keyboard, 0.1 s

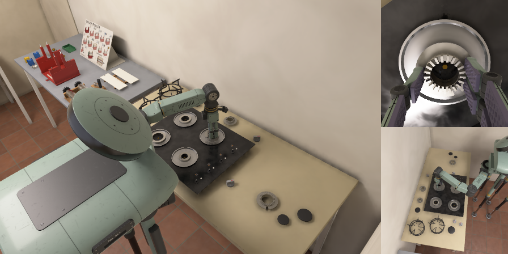R 27 1062 1151, -1 100 0, 24 0 -97, 50. Base. Camera 1972, -5 66 75, 100 8 0

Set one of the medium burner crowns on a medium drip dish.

> f2 x11
